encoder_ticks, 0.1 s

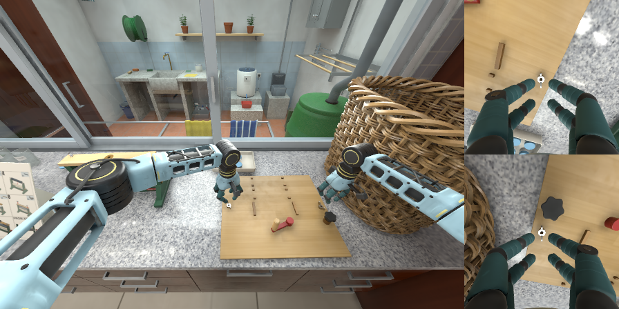R joints 57 64 -62 86 77 -86 -86, 499 -399 99, 1 1 -100, -27 96 0, 19, tips 19 -18 131, 19 18 131, -19 18 131, -19 -18 131. L joints 83 11 -96 72 86 -81 -7, 509 6 100, 0 0 -100, -36 93 0, 19, tips 18 18 131, 19 -18 131, -19 -18 131, -19 18 131. Torso joints 840. Base. Camera 140 -4 629, 76 -1 -65, -2 -100 0
2700,2777,1343,3029,2919,1067,1065,19,19,-18,131,19,18,131,-19,18,131,-19,-18,131,2993,2173,954,2873,3025,1131,1971,19,18,18,131,19,-18,131,-19,-18,131,-19,18,131,840,0,0,2048

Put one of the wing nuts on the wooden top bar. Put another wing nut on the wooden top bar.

2681,2757,1330,3002,2902,1093,1061,20,19,-18,131,19,18,131,-19,18,131,-19,-18,131,2968,2155,936,2835,3012,1156,1963,20,18,18,131,19,-18,131,-19,-18,131,-19,18,132,841,0,0,2048
